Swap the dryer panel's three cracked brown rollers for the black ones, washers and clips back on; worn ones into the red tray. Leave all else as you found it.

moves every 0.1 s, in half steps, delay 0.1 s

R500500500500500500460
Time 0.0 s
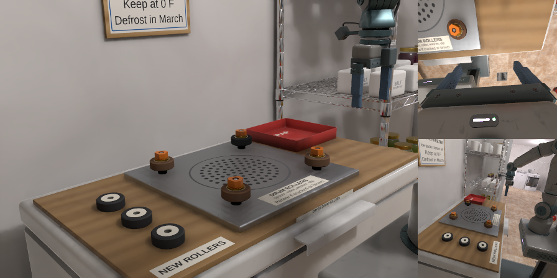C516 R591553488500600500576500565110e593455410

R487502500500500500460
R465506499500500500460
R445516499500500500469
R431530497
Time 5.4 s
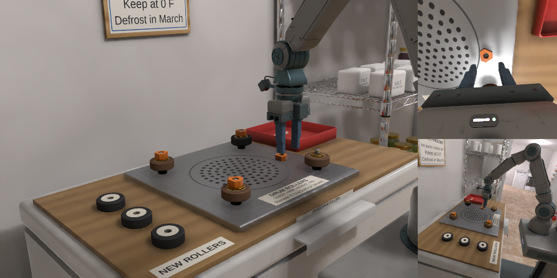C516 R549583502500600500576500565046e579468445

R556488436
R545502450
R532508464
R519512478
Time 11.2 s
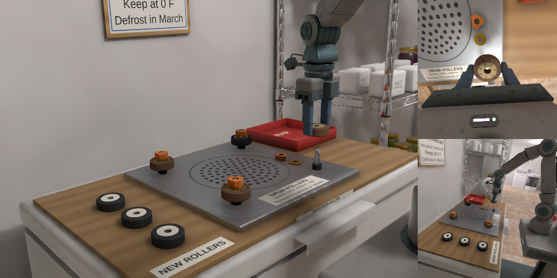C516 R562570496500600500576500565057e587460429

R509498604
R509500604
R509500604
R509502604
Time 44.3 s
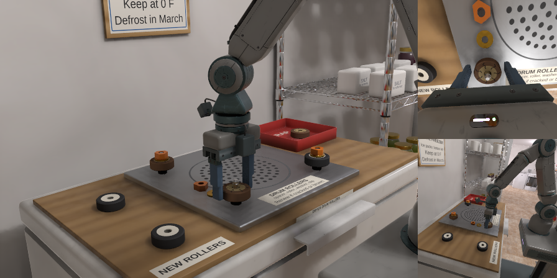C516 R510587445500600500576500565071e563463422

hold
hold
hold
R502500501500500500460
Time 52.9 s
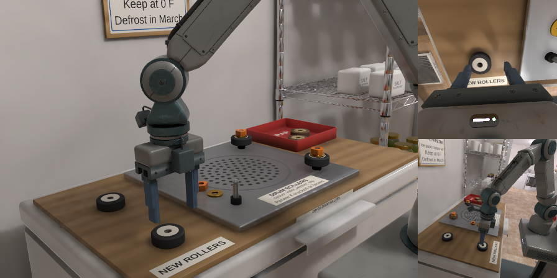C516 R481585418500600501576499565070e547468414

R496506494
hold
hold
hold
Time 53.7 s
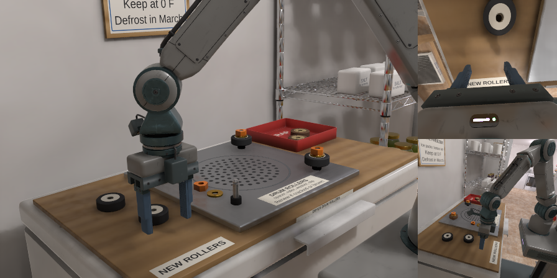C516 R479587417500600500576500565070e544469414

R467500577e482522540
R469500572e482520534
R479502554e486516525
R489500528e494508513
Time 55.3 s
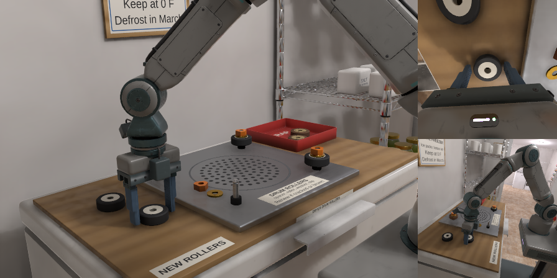C516 R470594437500600500576500565070e537478426

hold
R500500500500500500460
R500500500500500500460
R500500500500500500460
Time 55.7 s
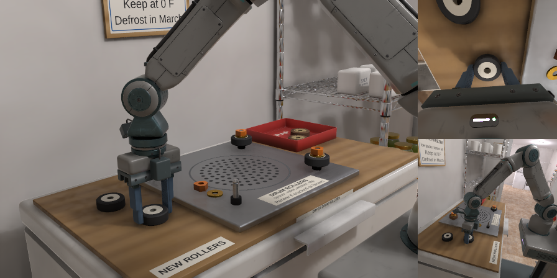C516 R470594437499600500576501565056e537478426

R502500501500500500490
R502496501500500500490
R508482502500500500490
R516464503
R534446507
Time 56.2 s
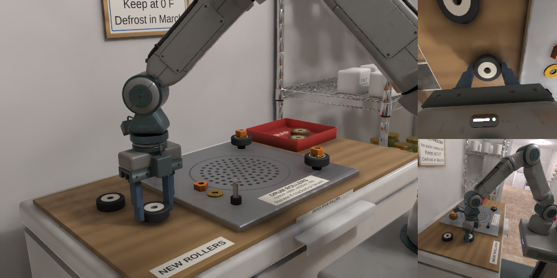C516 R471591437499600500576501565056e538477426

R551434508
R569438512
R581450515
R591464518
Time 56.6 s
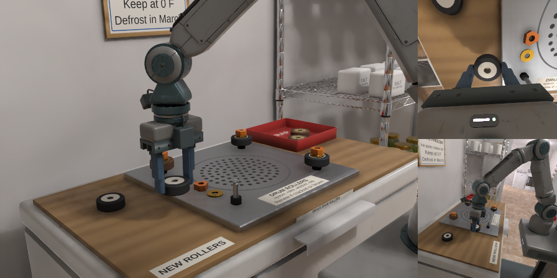C516 R483579440499600500576501565056e550468423

R595478518
R592490516
R579498515
R561504511
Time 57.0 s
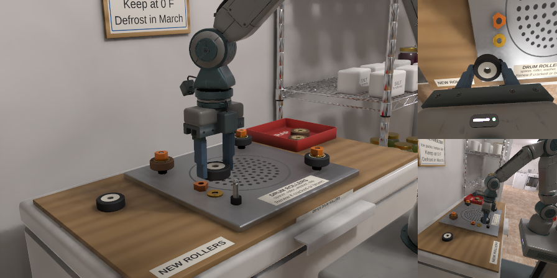C516 R503575443499600500576501565056e565461418

R542506509501500498500
R522504506
hold
hold
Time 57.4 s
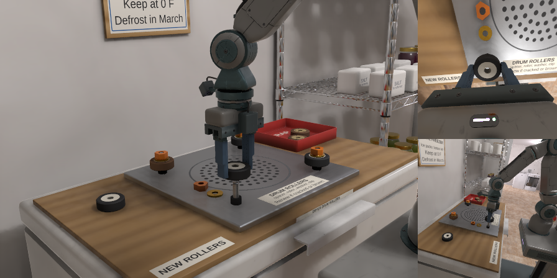C516 R511576444500600500576500565056e571459416

R500500500
hold
R500506500
R499514502
R499524502
R500530500
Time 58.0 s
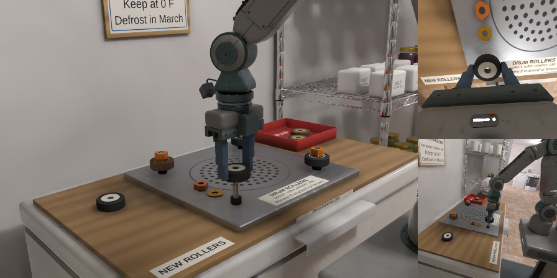C516 R511577444500600500576500565056e570459416

R500534500
R500536500
R500528500
R500520500
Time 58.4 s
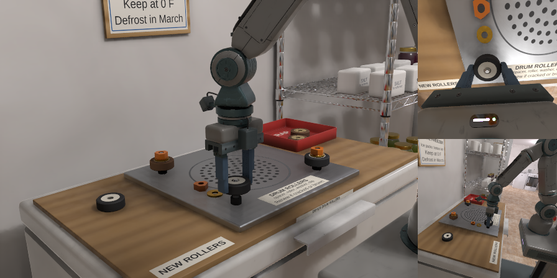C516 R511584444500600500576500565056e566461420

hold
hold
R500502500
hold
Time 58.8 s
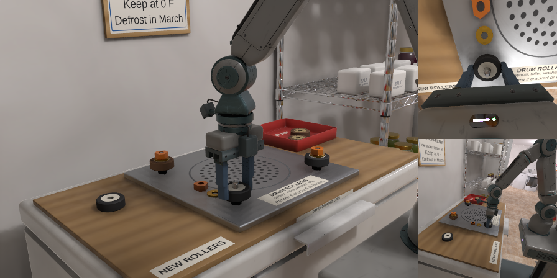C516 R511587444500600500576500565056e564462421

R500502500498500499512
hold
R500500500500500500500
hold
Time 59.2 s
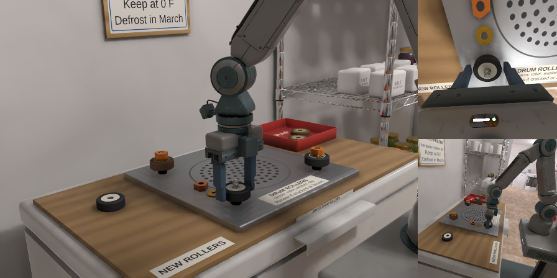C516 R510587444500600499576500565068e564462421

R499498502
R490498513
R479494526
R467494538
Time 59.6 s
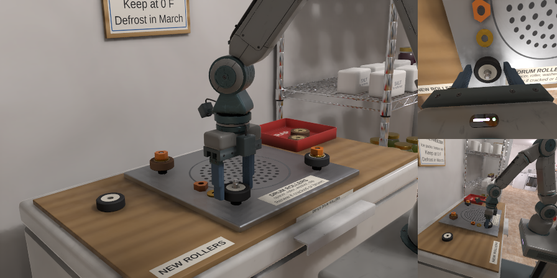C516 R509587446500600500576500565068e563462422

R461496546
R465500541
R472500531
R485498517
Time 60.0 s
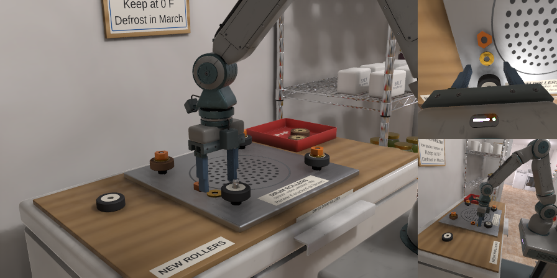C516 R502586455500600499576500565068e559465427

hold
hold
hold
R500514500500500500478
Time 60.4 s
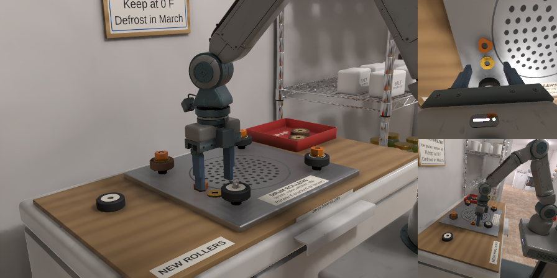C516 R501586456500600500576500565068e558466428

R500528500
R500528500
R500520500
R500510500
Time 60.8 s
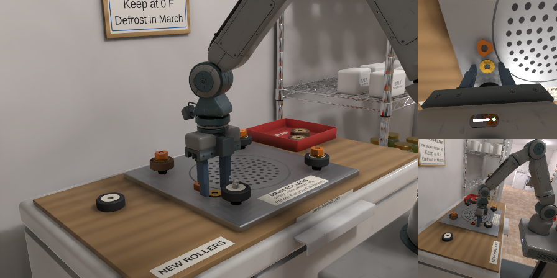C516 R500591456500600500576500565046e556468430

hold
hold
R501500498
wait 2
R500500500500500500460
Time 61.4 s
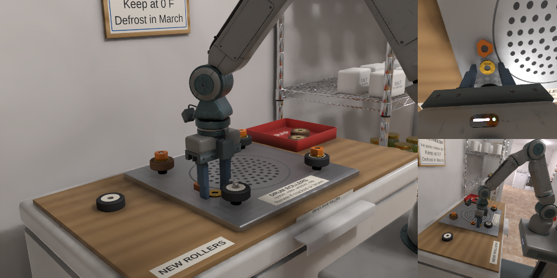C516 R500591456500600500576500565046e555468430

R500500500500500500460
R500500500500500500460
R500500500500500500490
R500492500500500500490
R500478500500500500490
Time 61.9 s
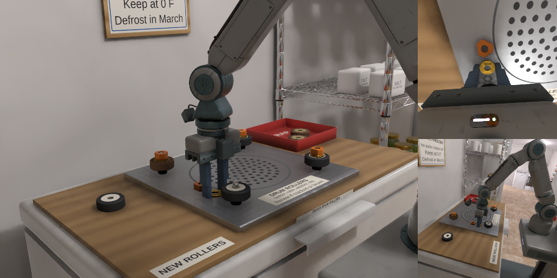C516 R500591456500600500576500565033e555468430

R504456495
R511436490
R525436474
R538452456
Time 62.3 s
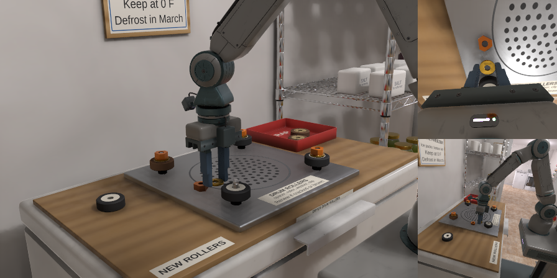C516 R501583455500600500576500565033e560465426

R543474449
R537494458
R523504473
hold
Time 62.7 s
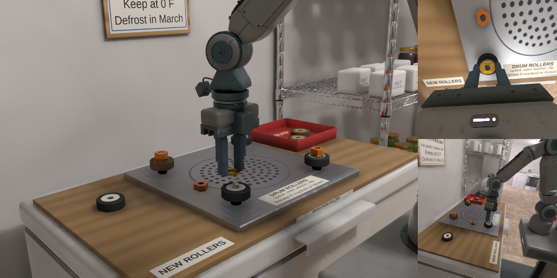C516 R509576446500600500576500565033e569459417

R501500498
hold
hold
R500506500
R500512500
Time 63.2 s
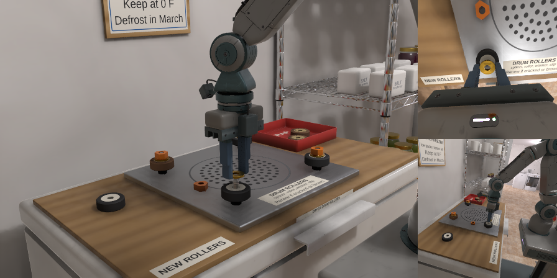C516 R511577444500600500576500565033e570459416

R500520500
R500524500
R500522500
R500518500
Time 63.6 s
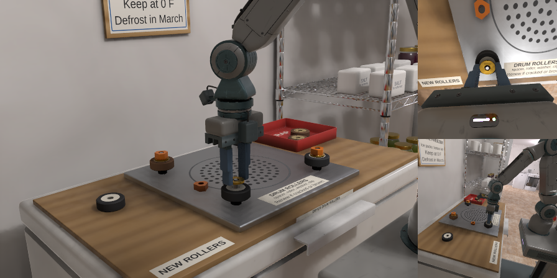C516 R511581444500600500576500565033e568460418

hold
hold
hold
R500500500500500500513
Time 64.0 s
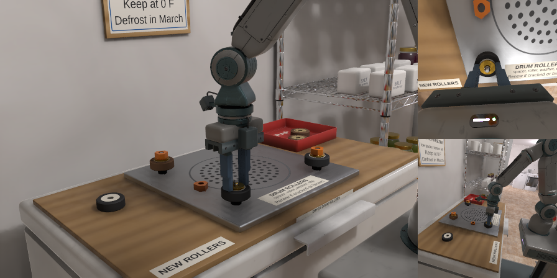C516 R511583444500600500576500565033e566461419

hold
hold
hold
R499498502
R490490511
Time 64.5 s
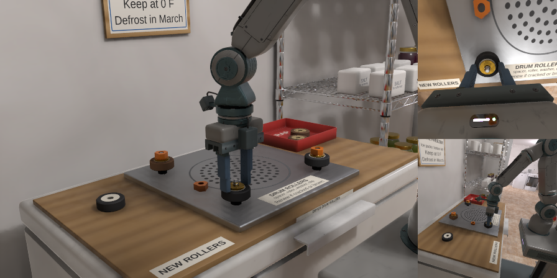C516 R511583444500600500576500565046e566461419

R478480525
R462482544
R450490561
R445508567
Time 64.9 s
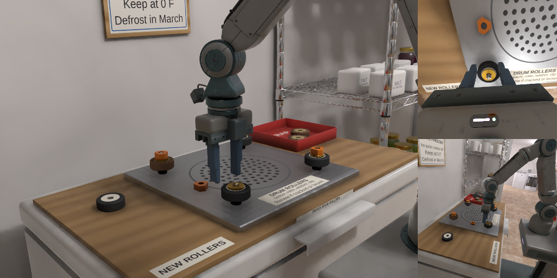C516 R505580451500600500576500565046e565462421

R447524562
R458530549
R471524533
R486514516
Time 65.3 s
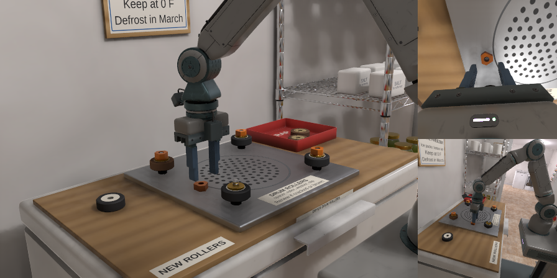C516 R494584463500600499576500565046e555469431

R496504505
hold
hold
hold
R500512500
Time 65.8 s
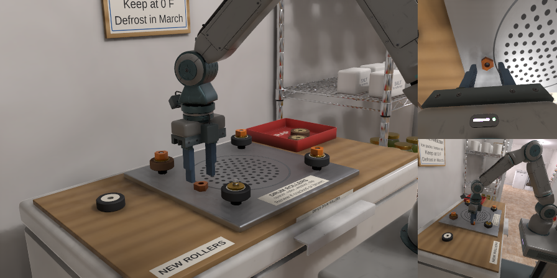C516 R493585464500600500576500565046e553470433

R502524501
R502528501
R500520500
hold
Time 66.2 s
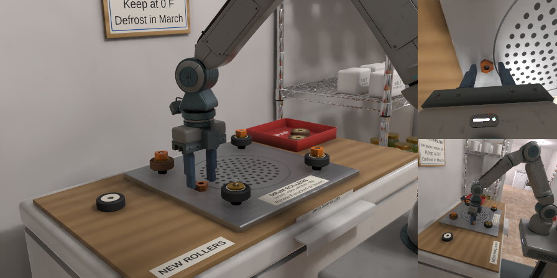C516 R493589464500600500576500565046e552472434

hold
R500500500
hold
R500500500500500500460
R500500500500500500460
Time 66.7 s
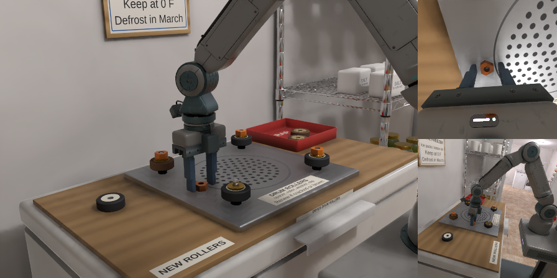C516 R493591464500600500576500565046e551472434

R500500500500500500464
hold
R500498500
R502488496
R505474494
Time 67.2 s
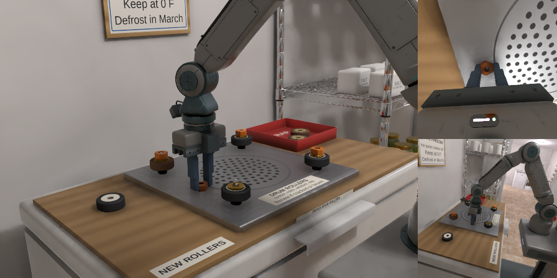C516 R493591464500600500576500565026e551472434

R513458486
R521446479
R535444461
R549448446
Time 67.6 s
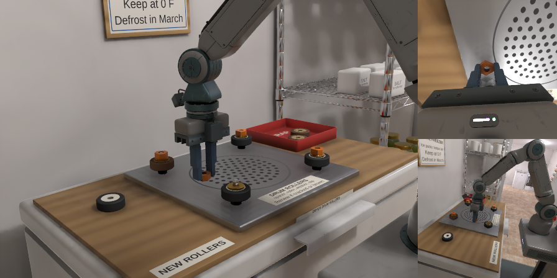C516 R496583461500600500576500565026e556468430

R555466437
R555486439
R542502451
R531506466
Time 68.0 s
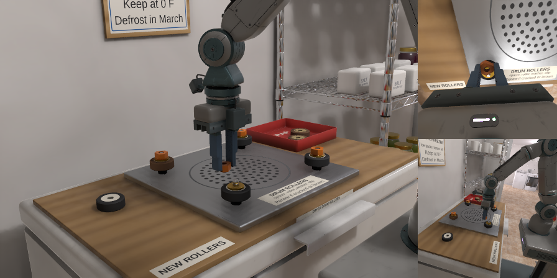C516 R507575449500600500576500565026e568460419

R515506483
R505502494
R500500500
hold
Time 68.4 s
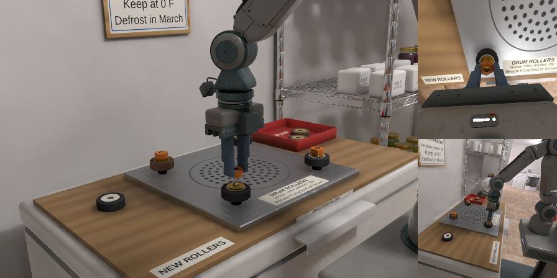C516 R511576444500600500576500565026e570459416

hold
R500506500
R500514500
R500524500
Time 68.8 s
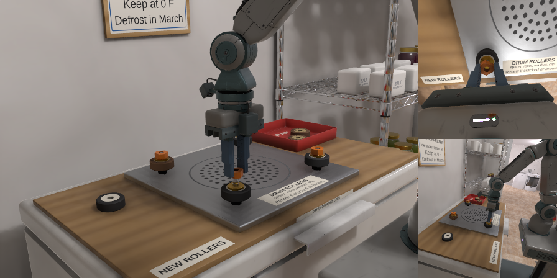C516 R511577444500600500576500565026e570459416

R500530500
R500534500
R500532500
R500530500
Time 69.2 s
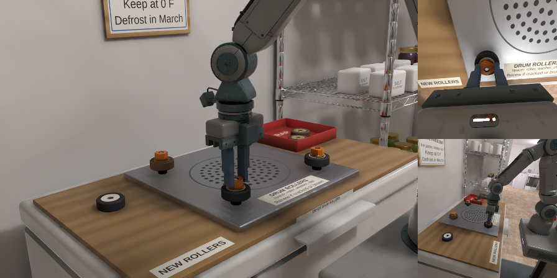C516 R511581444500600500576500565026e567460418

R500532500500500500500
hold
hold
R500514500
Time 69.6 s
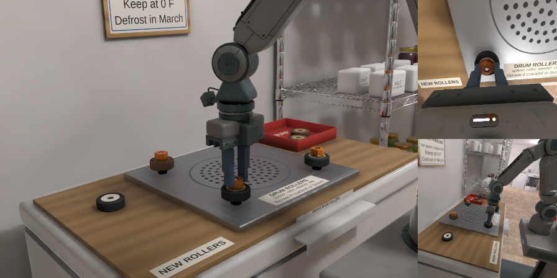C516 R511581444499600500576501565026e567460418

R500498500
R500496500
hold
hold
R500496500500500500520
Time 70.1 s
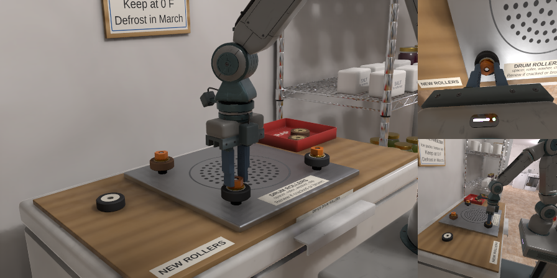C516 R511581444499600500576500565026e568460418

hold
hold
hold
hold
R502498501
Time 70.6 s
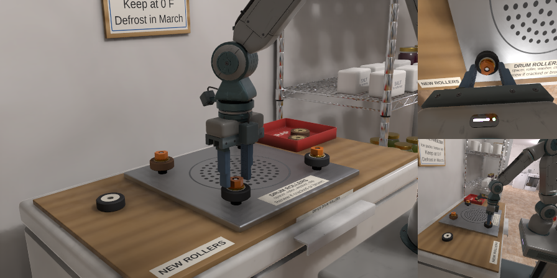C516 R511580444499600500576501565046e568460417

R494492508
R483480523
R466476540
R449478558
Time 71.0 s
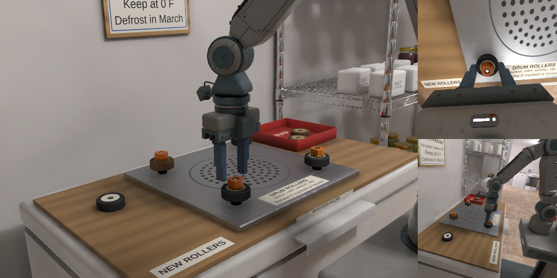C516 R508578448499600500576501565046e568460418

R439484571
R434492575
R434498575e454538556
R434500575
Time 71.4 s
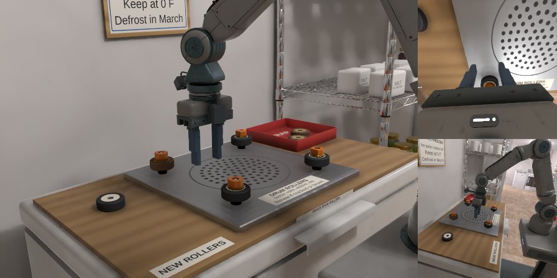C516 R495575463500600500576500565046e560465426

R436500576
R434500575
R435500574
R439500571
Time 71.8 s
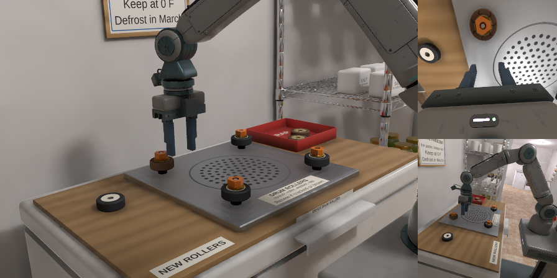C516 R481575479500600500576500565046e550475438

R447500562
R460500548
R475500530
R488500512
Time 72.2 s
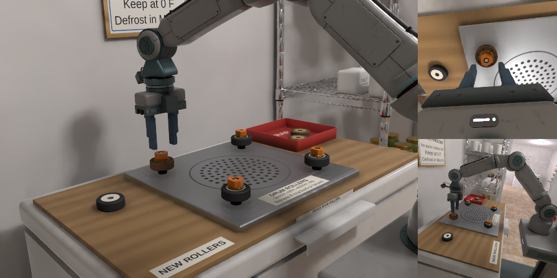C516 R471575491500600500576500565046e541486446

R497500501500500500500
hold
hold
R500514500
R500528500
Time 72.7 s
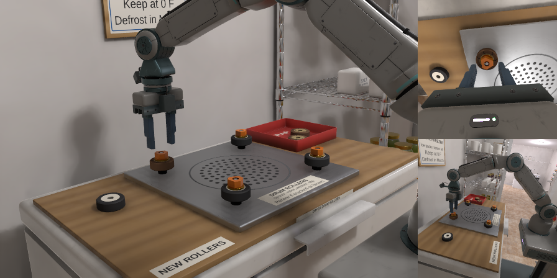C516 R470575492500600500576500565046e540487447

R500532500
R500524500
R500512500
hold
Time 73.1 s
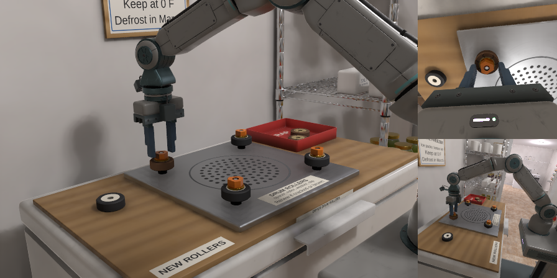C516 R470581492500600500576500565046e539489448

hold
hold
R500500500500500500460
R500500500500500500460
R500500500500500500469
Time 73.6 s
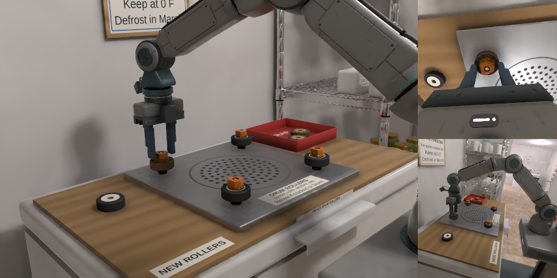C516 R470581492500600500576500565031e539489448

hold
R500492500
R500480500
R501460498
R503446497
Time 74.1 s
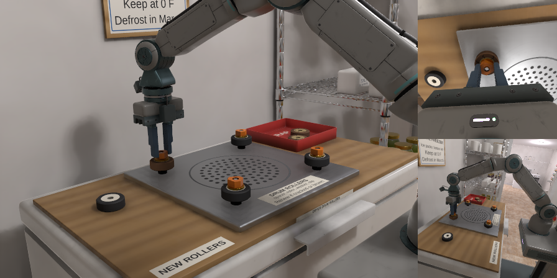C516 R470579492500600500576500565026e539489447

R518458480
R543484449
R560512428
R562534427
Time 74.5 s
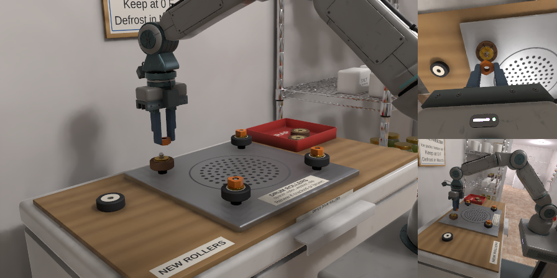C516 R474572487500600500576500565026e544481443

R553552438
R538564456
R523562473
R510550487
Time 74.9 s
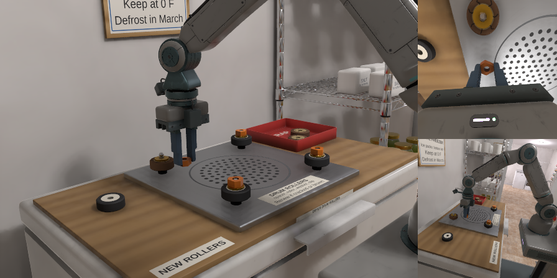C516 R485582473500600500576500565026e549475437

R504534495
R501524498
R501516498
hold
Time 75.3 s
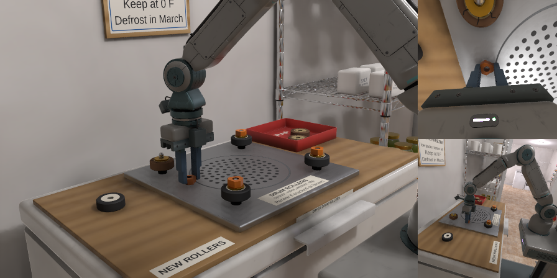C516 R487590472500600500576500565026e547476438

hold
R500502500500500500520
hold
hold
